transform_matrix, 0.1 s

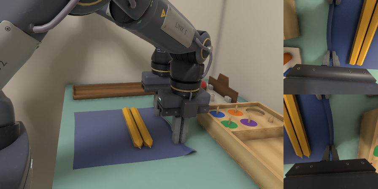R 536 -35 13, 0 0 -100, 100 -3 0, 6. L 536 109 13, 0 0 -100, -100 3 0, 8. Base. Camera 306 -489 323, 26 89 -37, 97 -26 4
right matrix: 0.033 0.999 0.004 0.536 0.999 -0.033 0.003 -0.035 0.003 0.004 -1.000 0.013; gripper: 0.006
left matrix: -0.030 -1.000 0.001 0.536 -1.000 0.030 -0.003 0.109 0.003 -0.001 -1.000 0.013; gripper: 0.008
base: 0.000 0.000 0.000

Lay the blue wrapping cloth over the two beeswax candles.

right matrix: 0.032 0.999 -0.007 0.533 0.999 -0.032 0.001 -0.035 0.001 -0.007 -1.000 0.009; gripper: 0.003
left matrix: -0.030 -1.000 -0.002 0.533 -1.000 0.030 0.005 0.109 -0.005 0.002 -1.000 0.009; gripper: 0.006
